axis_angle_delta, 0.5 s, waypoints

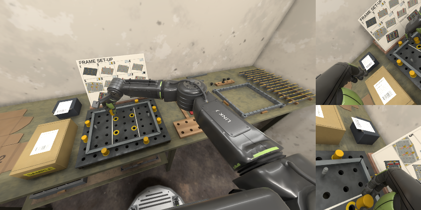R 545 178 932, -1 -1 -100, 67 74 -1, 17, tips 14 31 124, 23 63 125, 5 63 125, -10 43 56, -22 42 51. L 303 431 1177, 0 0 -100, -100 0 0, 96, tips 15 12 123, 21 -106 124, 4 -106 125, -13 -107 122, -28 -104 102. Base. Head -10 45. Camera 102 -10 1388, 70 -13 -71, -18 -98 0

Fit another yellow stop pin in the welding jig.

right position: 0.1 0.0 -1.6; rotation: 0.59 -0.76 0.27 0.7; gripper: 0.2; thumb: 0.1 1.5 -0.5; index: -0.1 -0.8 -0.2; middle: 0.0 -0.7 -0.3; ring: 0.0 -0.1 0.1; little: 0.0 0.0 0.0
left position: 0.0 0.0 0.1; rotation: 0.89 -0.44 0.14 0.1
base: 0.0 0.0 0.0
head: 0.1 0.0
